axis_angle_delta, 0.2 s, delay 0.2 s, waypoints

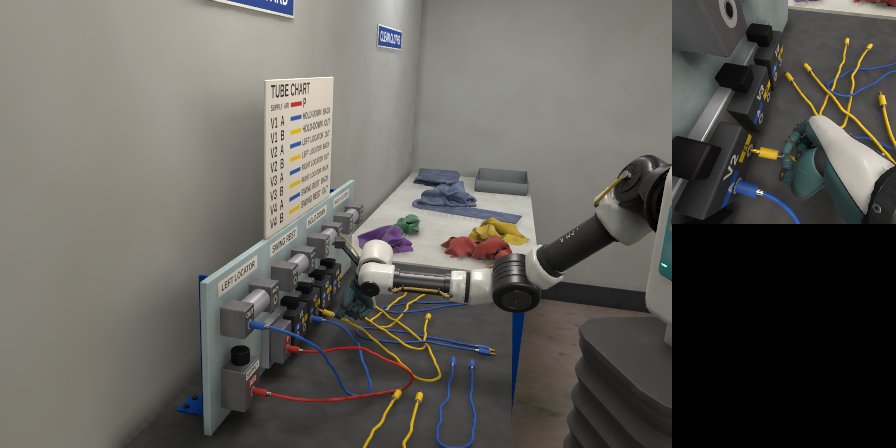R 510 -602 888, 57 5 -82, -41 -85 -34, 0, tips 13 42 107, 19 56 108, 7 45 63, -10 43 56, -22 42 51. Base. Camera 633 764 1510, -8 -96 -26, -100 7 3

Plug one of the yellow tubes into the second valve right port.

position: 0.5 -0.3 0.0; rotation: -0.90 0.37 -0.23 0.1; gripper: 0.0; thumb: 0.7 1.4 -0.9; index: 0.3 -1.3 -0.8; middle: 0.0 0.0 -0.1; ring: 0.0 0.0 0.0; little: 0.0 0.0 0.0
base: 0.0 0.0 0.0
